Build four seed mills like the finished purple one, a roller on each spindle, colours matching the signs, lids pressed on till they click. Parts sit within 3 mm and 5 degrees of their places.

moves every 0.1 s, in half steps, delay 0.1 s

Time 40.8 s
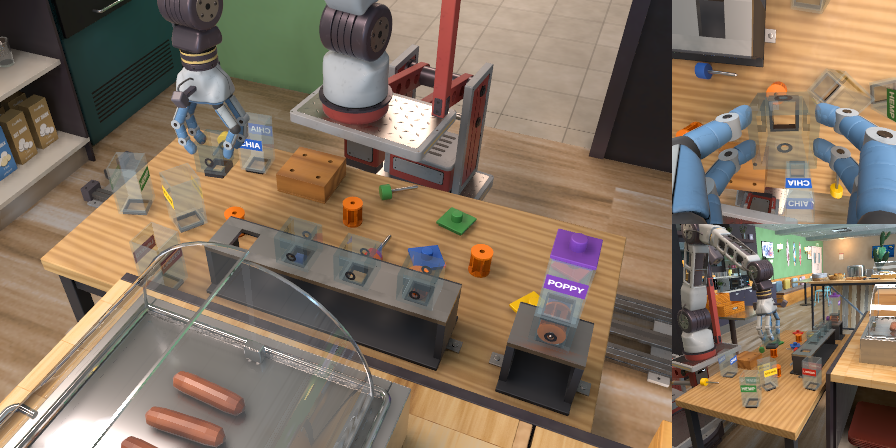C541 R444669495503600492405506531051t518467646i518534646m482534646r482466646e488563571

R544482390496512499500
R543486395496510499500
R540492403496508499500
R529518427
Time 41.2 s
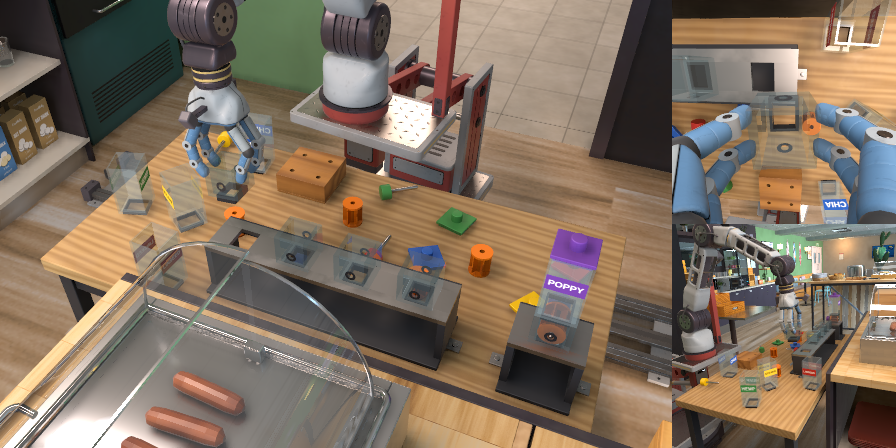C541 R453666473504599490408508538051t518467646i518534646m482534646r482466646e488567559

R519542454499502499500
R506552480
R501546496
R500528500
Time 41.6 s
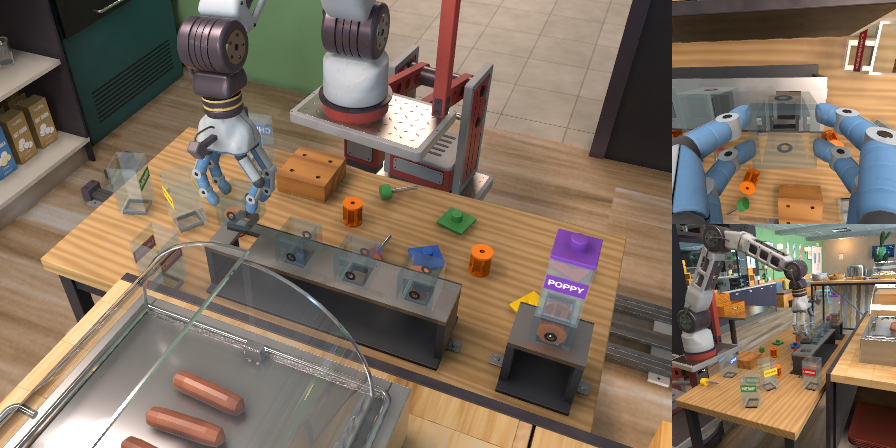C541 R458672462505599489409509541051t518467646i518534646m482534646r482466646e487572550

R500512500
hold
hold
hold
